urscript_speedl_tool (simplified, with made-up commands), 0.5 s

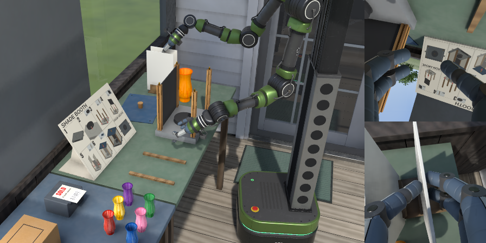R -90 1052 2394, -52 78 35, 42 -12 90, 2, tips 0 -12 146, 12 8 147, -12 8 147. L -3 1153 1716, -62 56 56, -54 21 -81, 38, tips 0 28 145, 12 -27 146, -12 -27 147. Base. Camera 2123, 1 54 84, 100 -1 0

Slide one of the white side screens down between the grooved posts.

right: speedl(in_tool([0.113, 0.022, -0.143, 0.00, 0.00, 0.00]), a=5)
right: rq_move(254)
right: set_thumb([0.000, 0.056, -0.030])
right: set_index([0.000, -0.032, -0.021])
right: set_middle([0.000, -0.044, -0.021])
left: speedl(in_tool([0.000, 0.000, 0.000, 0.00, 0.00, 0.00]), a=5)
left: rq_move(178)
left: set_thumb([0.000, 0.000, 0.000])
left: set_index([0.000, 0.000, 0.000])
left: set_middle([0.000, 0.000, 0.000])
set_base([0.000, 0.000, 0.000])
